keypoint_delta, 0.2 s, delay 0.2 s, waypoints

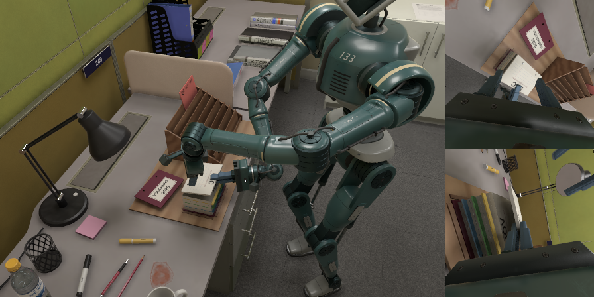R -46 929 876, -99 11 -4, -11 -99 4, 5. L -118 818 805, -16 94 30, -22 -33 92, 70. Base. Camera 1047, -1 67 74, 100 2 0

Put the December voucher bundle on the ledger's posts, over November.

R499505500504519499499504501 L500499500501501500501500499 B500500500
